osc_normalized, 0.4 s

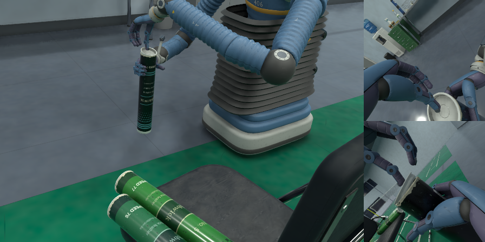R 686 -7 501, 17 98 7, 98 -17 -4, 63, tips 10 4 145, 23 84 141, 7 81 141, -9 86 137. L 711 -58 589, 4 -14 -99, -42 90 -15, 30, tips 15 -19 144, 23 -64 142, 6 -64 142, -10 -65 138. Camera 1385 1251 1080, -49 -71 -50, -84 53 7

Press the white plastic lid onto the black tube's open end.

[0.000, 0.000, 0.000, 0.000, 0.000, 0.000, 0.17, 0.000, 0.000, 0.000, 0.000, 0.000, 0.000, 0.000, 0.000, 0.000, 0.000, 0.000, 0.000, 0.004, -0.012, -0.049, -0.006, -0.002, 0.000, 0.48, 0.000, 0.000, 0.000, 0.000, 0.000, 0.000, 0.000, 0.000, 0.000, 0.000, 0.000, 0.000]
